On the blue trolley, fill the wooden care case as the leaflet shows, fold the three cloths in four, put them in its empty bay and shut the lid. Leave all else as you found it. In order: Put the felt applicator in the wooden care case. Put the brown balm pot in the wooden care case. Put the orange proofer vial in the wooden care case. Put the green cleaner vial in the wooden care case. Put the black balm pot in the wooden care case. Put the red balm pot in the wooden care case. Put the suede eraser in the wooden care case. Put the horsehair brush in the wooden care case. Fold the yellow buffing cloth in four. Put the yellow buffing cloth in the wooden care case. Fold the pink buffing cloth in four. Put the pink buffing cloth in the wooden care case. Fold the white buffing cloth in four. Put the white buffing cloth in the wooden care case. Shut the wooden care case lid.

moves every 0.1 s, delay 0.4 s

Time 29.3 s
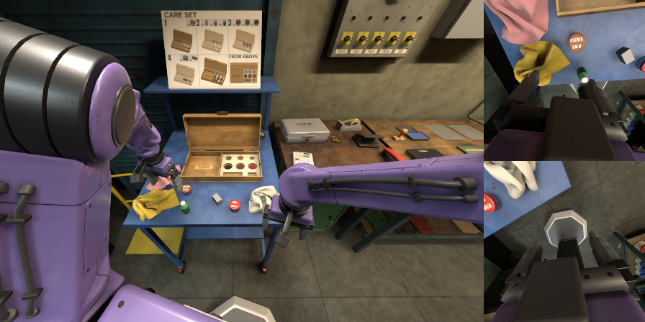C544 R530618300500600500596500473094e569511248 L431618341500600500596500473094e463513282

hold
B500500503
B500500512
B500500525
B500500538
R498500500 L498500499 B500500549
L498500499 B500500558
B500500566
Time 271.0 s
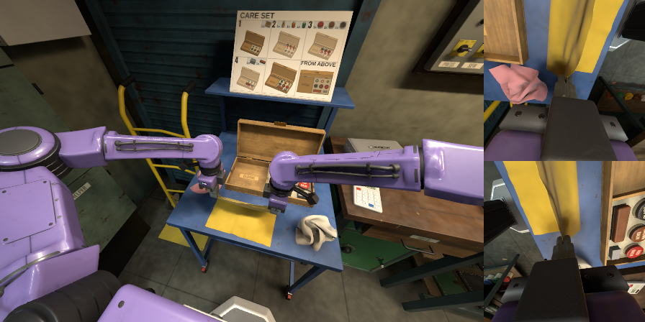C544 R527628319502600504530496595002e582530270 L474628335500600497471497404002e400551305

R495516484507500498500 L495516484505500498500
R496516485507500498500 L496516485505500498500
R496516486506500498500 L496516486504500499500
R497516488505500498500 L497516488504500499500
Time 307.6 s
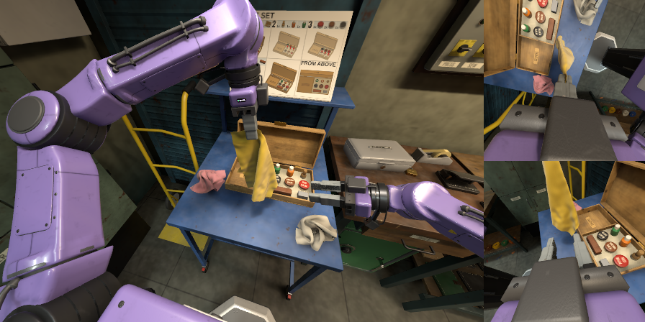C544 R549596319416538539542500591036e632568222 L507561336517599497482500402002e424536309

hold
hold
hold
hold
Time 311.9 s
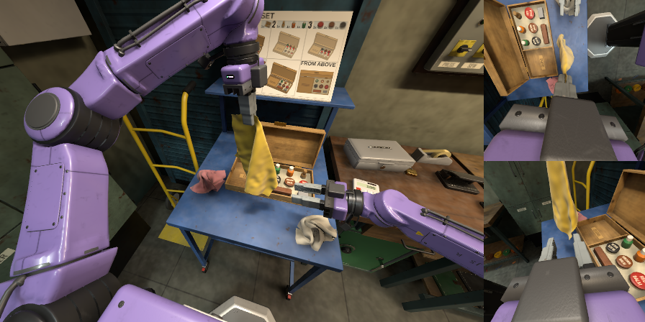C544 R537601322411524540541500591036e631572231 L505552340513599491443500418002e431535310

R488504503502499505500 L497491505500513500500e509488492
R487505502502500505500 L498490505501514501500e510486490
R487504502502500505500 L498489504501514501500e511488491
R488504502502500504500 L498490504501513501500e511488491
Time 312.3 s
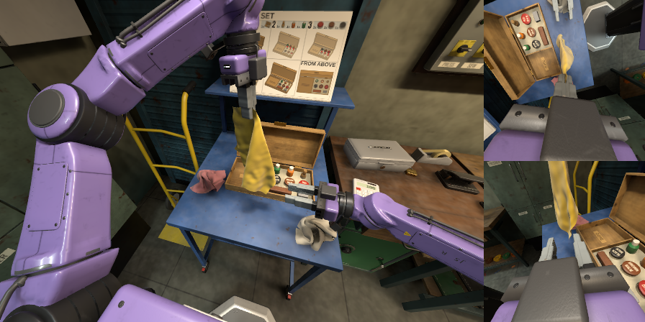C544 R533602322410518539540500592036e631575234 L504548342511599490430500428002e434533309

R489504502501500504500 L498491504500512500500e510491493
R490504502501500503500 L498492504500511500500e510492494
R492503501501499503500 L498494503500508500500e508494495
R495502501 L499496502500506500500e506495495
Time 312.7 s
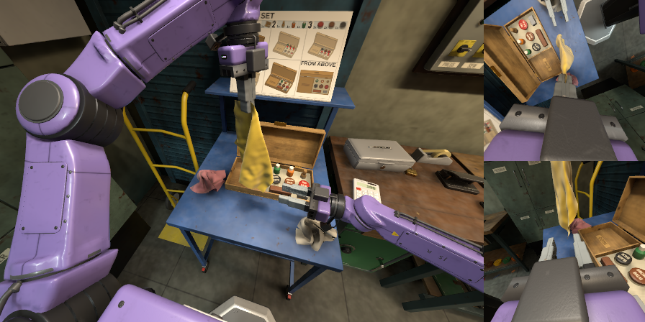C544 R529604323409513539540500592036e630579237 L503545343508599489420500440002e437528306

R497501500
L500499500
hold
hold
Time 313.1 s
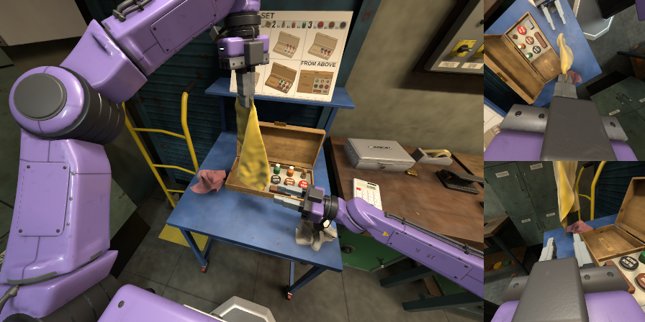C544 R526605324408509539539500592036e629583239 L502543345507599488414500449002e440526304

R500500500
hold
hold
hold
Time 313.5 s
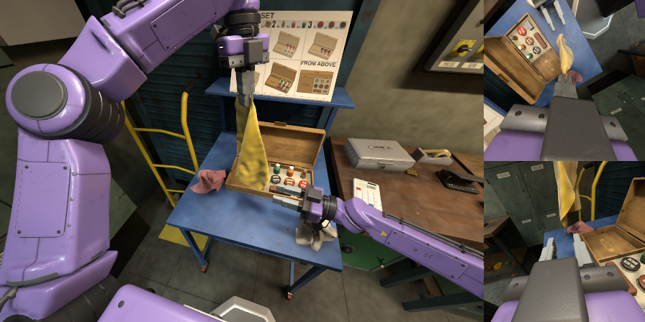C544 R526605324408509539539500592036e629583240 L503543345507599488413500450002e441526304

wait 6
R497501501501501501500
R493501503501501502500
R487502506502501504500
R483502508503501506497
R481503509503501507500
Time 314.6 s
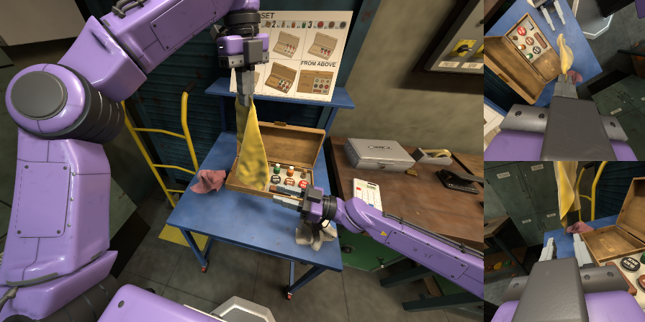C544 R526605324408509539539500592036e629583240 L502542345507599488413500450002e441526304

R481503510503502507500
R481501509502502506500
R483500508502502504500
R484498507501501504500
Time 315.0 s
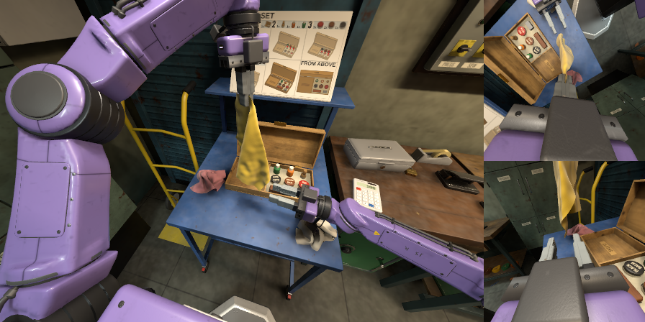C544 R521606326408503540540500592033e626589243 L502542345507599488413500450002e441526304

R485498507501501503497
R487498506501501503500
R490499505
hold
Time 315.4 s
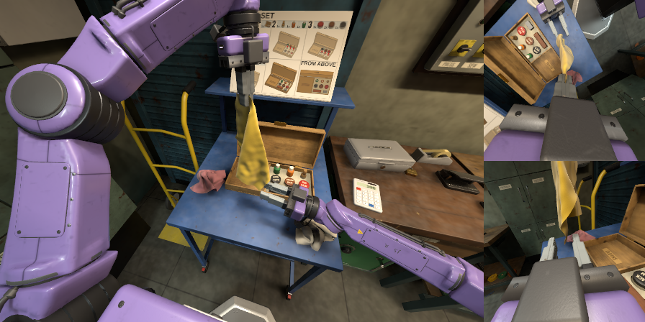C544 R515606329409496541541500591033e623596247 L502542345507599488413500450002e441526304

hold
hold
R500500500500500500470
hold
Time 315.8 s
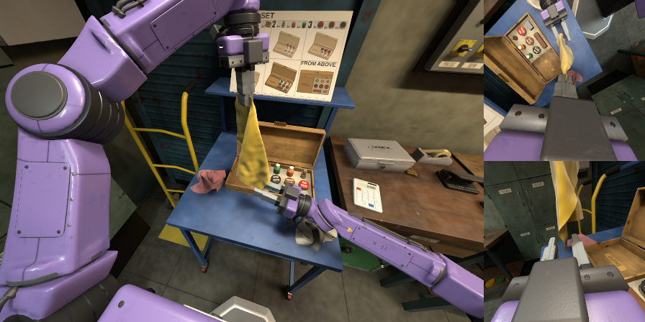C544 R511606331410493542542500591030e620599250 L502542345507599488413500450002e441526304

hold
hold
hold
hold
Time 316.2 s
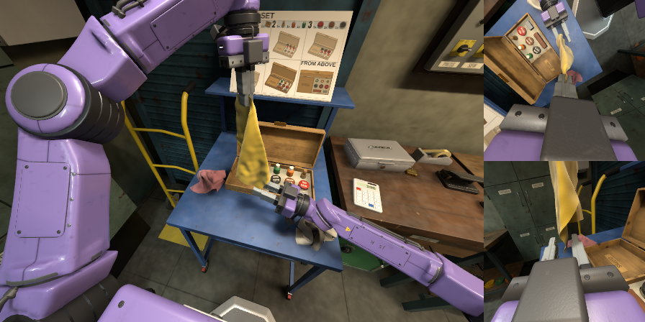C544 R511606331410493542542500591005e620599250 L502542345507599488413500450002e441526304

hold
hold
hold
hold
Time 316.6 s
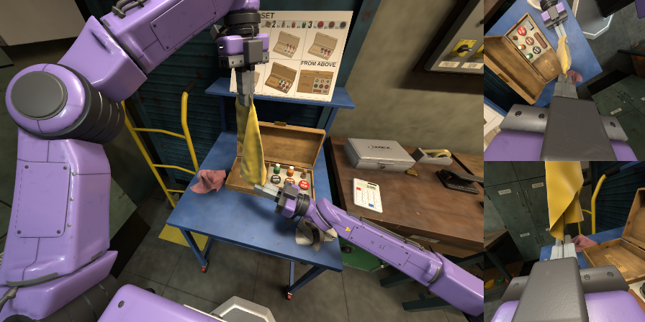C544 R511606331410493542542500591005e620599250 L502542345507599488413500450002e441526304

hold
hold
hold
hold
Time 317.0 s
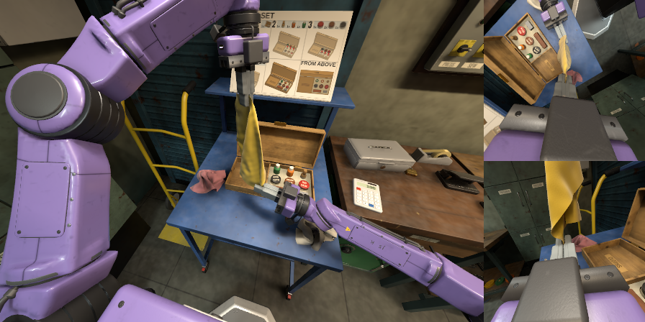C544 R511606331410493542542500591005e620599250 L502542345507599488413500450002e441526304

hold
hold
hold
hold
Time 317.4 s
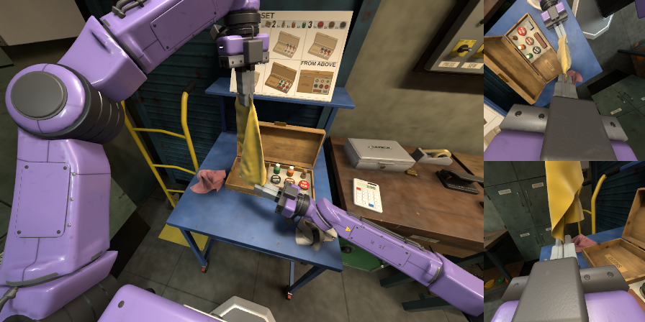C544 R511606331410493542542500591005e620599250 L502542345507599488413500450002e441526304

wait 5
R500498499500500499500 L498501500500499500500
R501497499499500497500 L496502500500498500500
R502493499498500495500 L492505500500496499500e488498498
R503490499497499492500 L489509501499493499500e482499498
R504487498495499490500 L485512501498491498500
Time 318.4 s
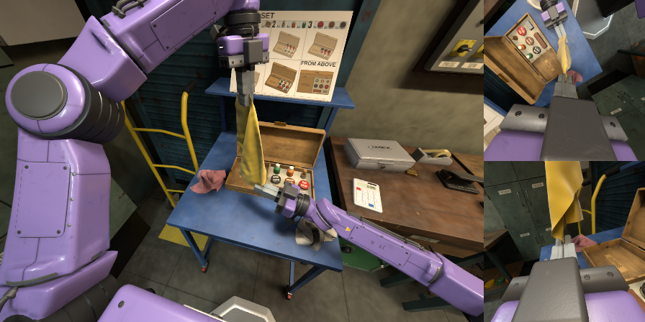C544 R511606331410493542542500591005e620599250 L502543345507599488413500450002e440526304

R506485498495499487500 L482515501498489498500
R507483498494499486500 L480515502498488498500
R507483498494499486500 L480515501498488498500
R508482498494499486500 L480515501498488498500
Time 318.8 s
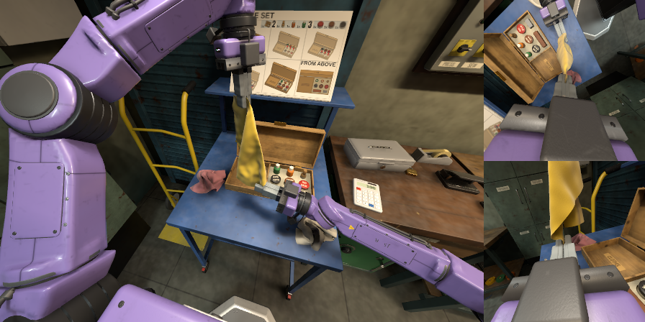C544 R511603331409500542542500591005e622590251 L500545345509599488416500445002e435526303

R508483498494499486500 L481516501498488498500
R508482498494499486500 L481516501498487498500
R508482499494500486500 L481516502497487498500
R508482499494500486500 L480515502498487498500
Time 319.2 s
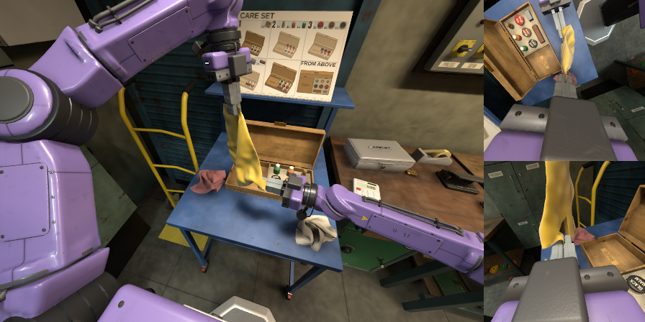C544 R514598330410516540541500591005e624569252 L494550345513598487425501434002e425528303

R509482498494500485500 L480515501498488498500
R508482498494499485500 L481515501498488498500
R507482498494499485500 L482516501497488497500
R505483499494499485500 L484517500497489496500
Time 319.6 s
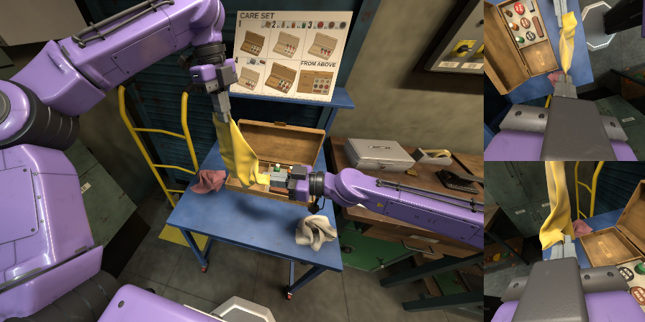C544 R516592329414533538540500592005e619549250 L487555346517598486435501424002e416531302

R504483499494499485500 L487519500497490494500
R501484500494499484500 L490520499497491493500
R499484500494498484500 L491520498496491492500e475522496
R498484500494498483500 L492520497496491492500e476523496
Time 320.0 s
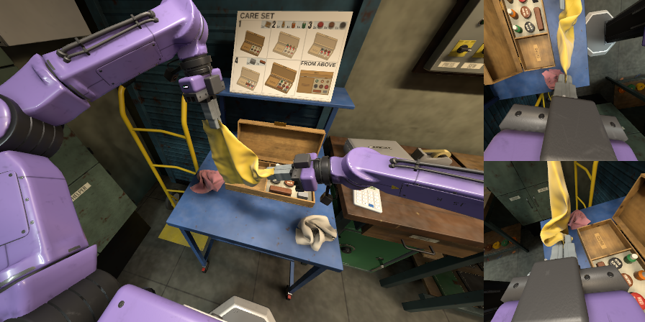C544 R519586329420550534539500592005e611532246 L481561346522597487447500415002e408535301

R498484500493498484500 L493520497496491491500
R498483500493498484500 L493520497497492491500
R499484500494498484500 L493520497497492491500
R499484500494498484500 L493520498497492491500
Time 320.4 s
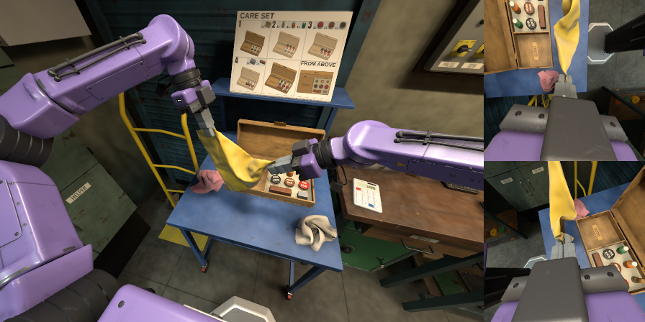C544 R520581329430566529538499593005e599520244 L477567346531594486456501410002e400541300

R499484500494498483500 L493521498496492491500
R499483500494498483500 L493520498496492491500
R498483500494498484500 L493520498496492490534
R498484500495499485500 L493519497497492489500
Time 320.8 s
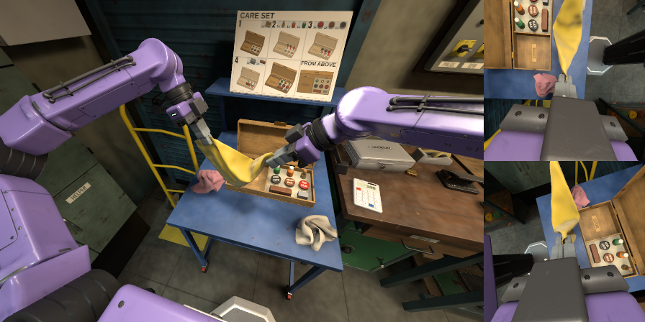C544 R519575329443580522535500594005e587514244 L475574345542590486465501406002e392549297

R498485500495499487500 L494519497497493488500
R498487500496499488500 L495517497497494486500
R497488500496499489500 L495517497497494485500
R497489500497499490500 L495516498497494484500
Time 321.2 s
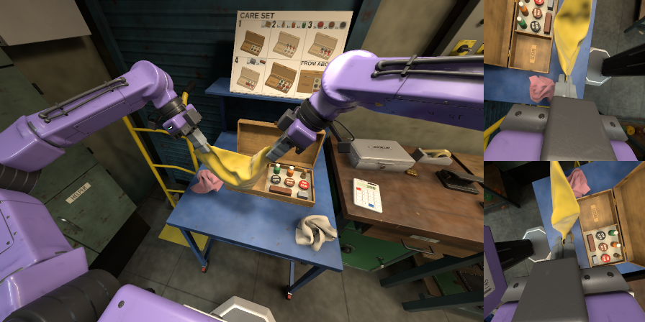C544 R519570329459590514533500594005e576511246 L473581344553584486475500403022e386556293

R497489500497499490500 L495516498497494484500
R497490501497499491500 L495516497497495484500
R497492501497499492500 L496515496498495485500
R498494501498499493500 L497516496498496486500
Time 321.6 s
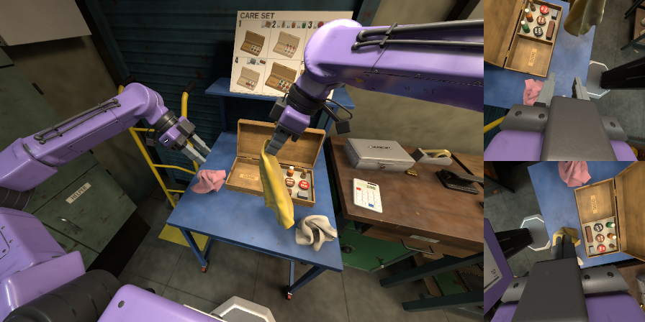C544 R518565329472596509532500595005e568510248 L471587343567573488482501402036e379565287

R499495500498499494500 L498516496499496487500
R499496500498499495500 L499516495499497487500
R499496500498499496500 L499514495499497487500
R499496500499499496500 L498514495499497488500
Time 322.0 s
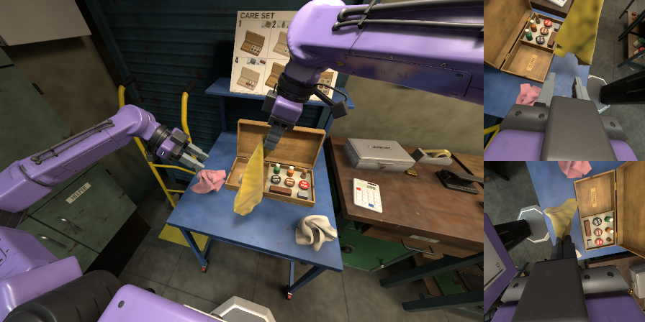C544 R517562329482598506531500595005e563511251 L469592342580560491488500401036e375572280

R499497500499499496500 L498512497499497489500
R499498500 L499509497499498492500
L500506498499499494500
R500499500500500499500
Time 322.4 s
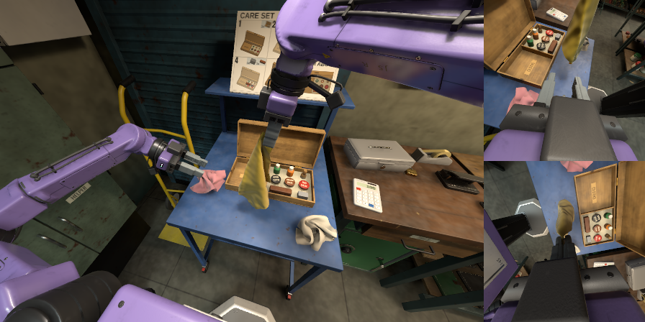C544 R516560329488599503530500595005e559512252 L469598341588547493492500400036e373577275

L500502499
hold
hold
hold
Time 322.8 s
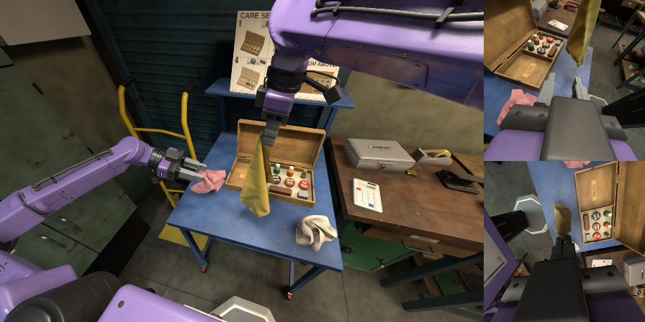C544 R516560329491600503529500596005e558512253 L468601340592538495494500400036e372579272

hold
hold
R500500500
hold
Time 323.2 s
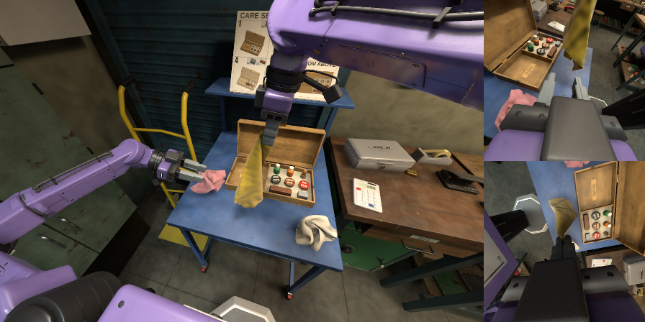C544 R516560329492600503529500596005e558512253 L468601340593537495494500400036e372579272

hold
hold
hold
hold
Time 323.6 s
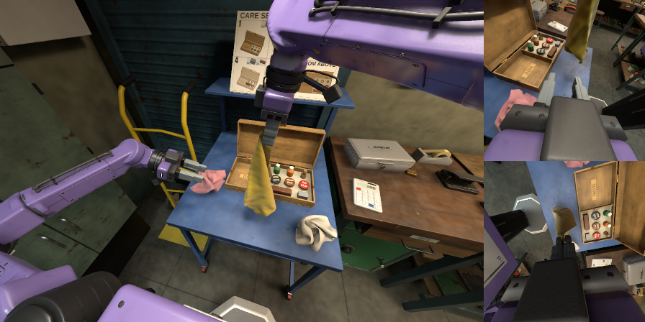C544 R516560329492600503529500596005e558512253 L468601340593537495494500400036e372579272

hold
hold
hold
hold
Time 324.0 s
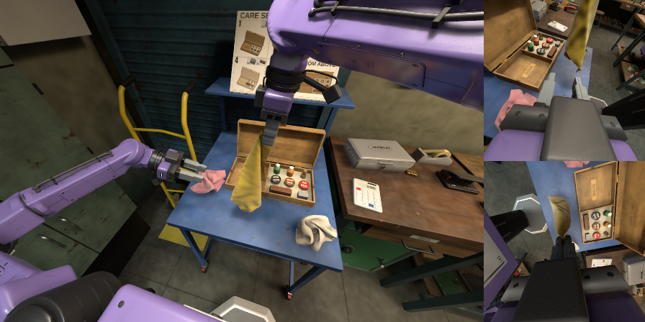C544 R516560329492600503529500596005e558512253 L468601340593537495494500400036e372579272

hold
hold
hold
hold
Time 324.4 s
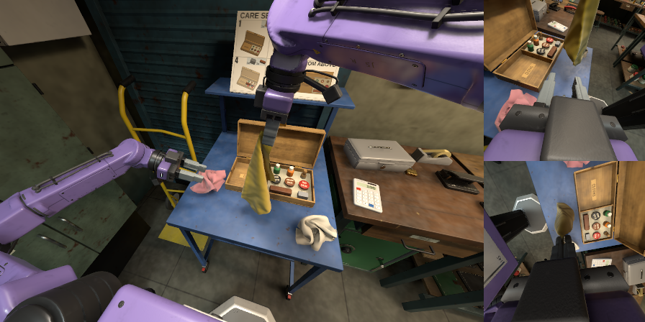C544 R516560329492600503529500596005e558512253 L468601340593537495494500400036e372579272

hold
hold
hold
hold
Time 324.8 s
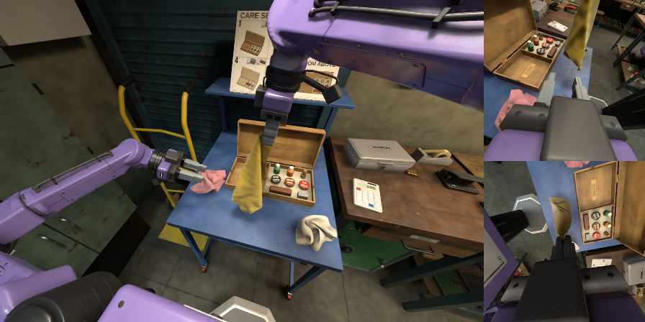C544 R516560329492600503529500596005e558512253 L468601340593537495494500400036e372579272

hold
hold
hold
hold
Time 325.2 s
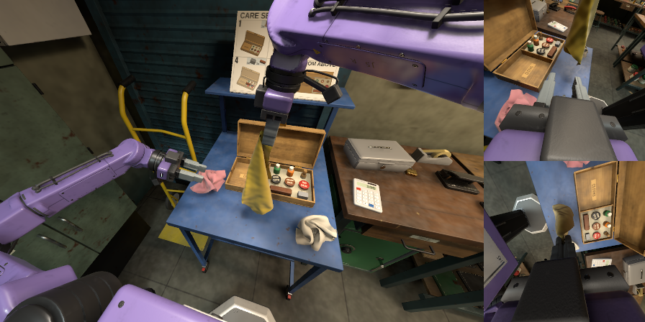C544 R516560329492600503529500596005e558512253 L468601340593537495494500400036e372579272

hold
hold
hold
hold
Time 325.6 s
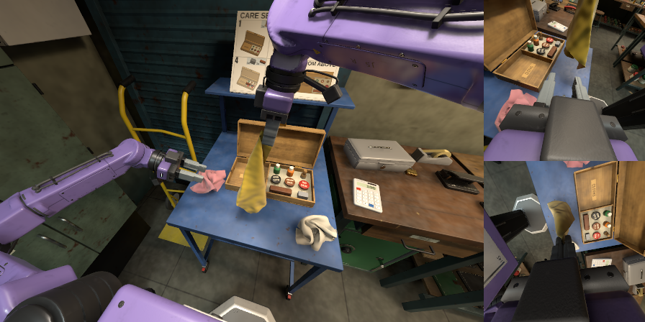C544 R516560329492600503529500596005e558512253 L468601340593537495494500400036e372579272

hold
hold
hold
hold
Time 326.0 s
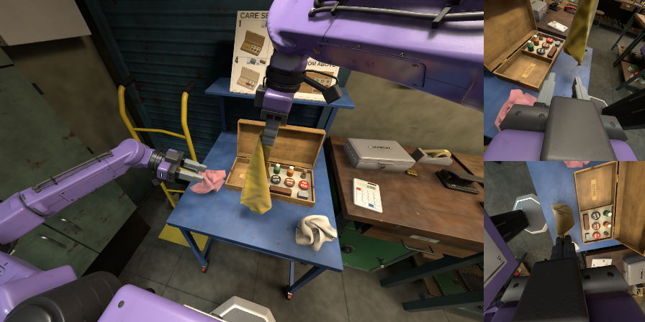C544 R516560329492600503529500596005e558512253 L468601340593537495494500400036e372579272

hold
hold
hold
hold
